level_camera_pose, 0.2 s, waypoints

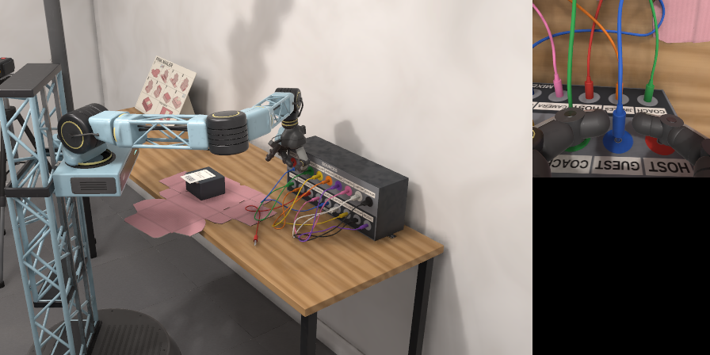R 104 973 2183, 10 99 9, -60 -1 80, 21, tips 0 -23 158, 30 120 161, 0 21 160, -30 119 162. Base. Camera 1112, 0 42 91, 100 0 0
R526743796510599509440499580021t500500500i500500500m500500500r500500500 B500500500

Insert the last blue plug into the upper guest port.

R526743796514599510439501580022i500505496m500501500r500503497
